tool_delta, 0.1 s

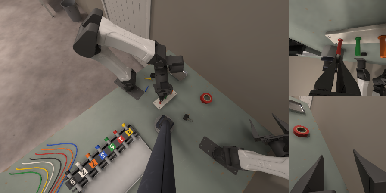R 520 492 84, 0 28 96, 73 -66 19, 75. L 87 555 202, 13 68 -72, 99 -1 17, 8. Camera 619, 0 93 36, 100 0 0

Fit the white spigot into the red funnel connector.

L499503500499500501525
